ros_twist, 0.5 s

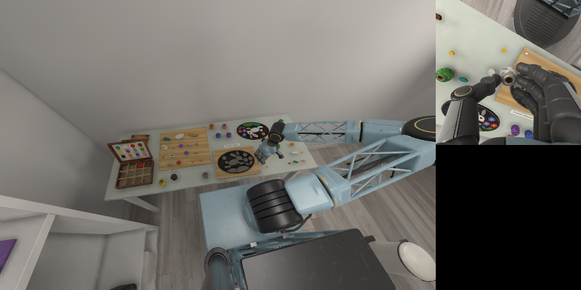R 406 -216 105, 0 0 -100, -36 93 0, 31, tips 0 -27 176, 30 24 177, 0 28 179, -30 22 177. Base. Head -12 57. Camera 8 189 988, 53 -11 -84, -20 -98 0

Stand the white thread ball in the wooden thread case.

twist: {linear: {x: 0.062, y: 0.227, z: 0.035}, angular: {x: 0.01, y: -0.01, z: 0.02}}
gripper: {position: 0.016}
thumb: {thumb_x: 0.000, thumb_y: 0.000, thumb_z: 0.000}
index: {index_x: 0.000, index_y: 0.000, index_z: 0.000}
middle: {middle_x: 0.000, middle_y: 0.000, middle_z: 0.000}
ring: {ring_x: 0.000, ring_y: 0.000, ring_z: 0.000}
cmd_vel: {linear: {x: 0.000, y: 0.000}, angular: {z: 0.000}}
head: {pan: 0.00, tilt: 0.00}
